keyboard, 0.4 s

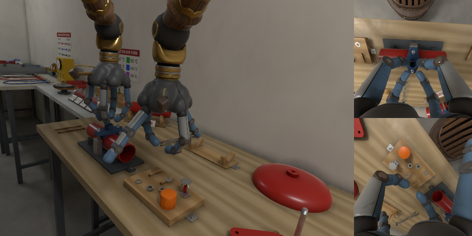R -17 236 505, 0 100 0, -70 0 72, 30, tips 0 -25 163, 146 0 158, 0 25 163, -140 0 163. L -208 222 689, 0 100 1, -100 0 -4, 33, tips 0 27 178, 26 0 178, 1 -25 178, -26 0 177. Base. Camera 1238, 3 29 96, 100 -9 0

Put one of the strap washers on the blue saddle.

L> r34 z22 thumb 0 5 1 index 4 0 0 middle -1 -6 1 ring -5 0 1
